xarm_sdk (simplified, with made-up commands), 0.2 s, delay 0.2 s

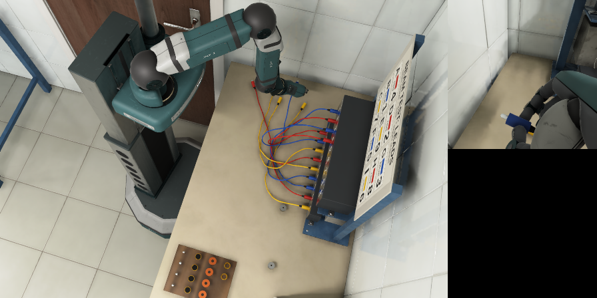R 410 410 926, -13 55 -82, 99 9 -10, 2, tips 18 35 105, 19 58 107, 6 45 63. Base. Camera 575 -499 2420, -18 33 -93, 88 47 -1
arm.set_servo_cartesian([409.6, 409.6, 926.4, -173.2, -34.2, 91.6])
arm.set_gripper_position(14)
arm.move_thumb(18.4, 34.5, 105.2)
arm.move_index(18.5, 57.6, 106.7)
arm.move_middle(6.4, 44.6, 62.7)
base.move(0.0, 0.0, 0.0)

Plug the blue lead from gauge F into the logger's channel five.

arm.set_servo_cartesian([395.7, 347.6, 1020.4, -157.2, -34.2, 66.0])
arm.set_gripper_position(0)
arm.move_thumb(19.7, 48.6, 97.7)
arm.move_index(21.4, 42.9, 98.2)
arm.move_middle(6.4, 44.1, 63.4)
